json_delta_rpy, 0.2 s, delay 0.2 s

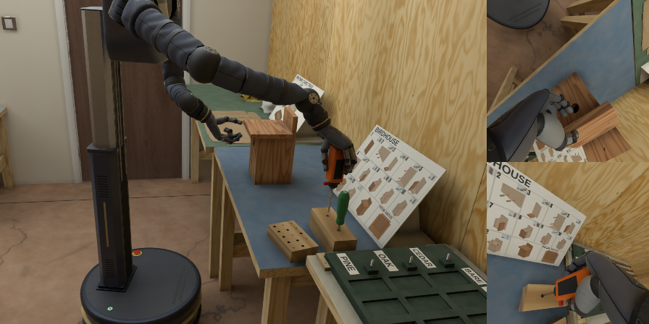R 713 -350 232, 1 -3 -100, 98 -21 2, 33, tips -6 21 121, 21 64 124, 6 72 125, -13 77 121, -28 88 110. L 397 15 208, 97 25 -1, 1 0 100, 34, tips 15 -22 124, 24 -71 125, 6 -71 125, -10 -40 66, -22 -40 59. Base. Camera 468 -1525 723, -3 92 -39, 100 5 6

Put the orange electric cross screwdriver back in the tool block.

{"right": {"position": {"x": 0.4, "y": -0.3, "z": -10.9}, "grip": 0.18}}
